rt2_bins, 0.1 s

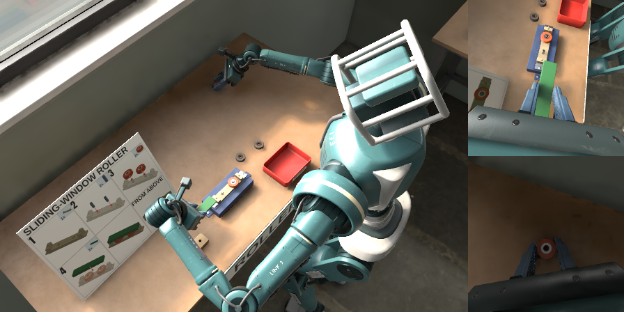R 686 -216 16, 56 34 -76, 52 -85 0, 34. L 385 322 130, -8 -58 -81, -99 15 -1, 27. Base. Camera -43 771 1311, 31 -47 -83, -84 -54 -1

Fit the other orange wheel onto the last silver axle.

0 127 130 138 128 128 132 255 128 128 128 128 128 128 253 128 128 128
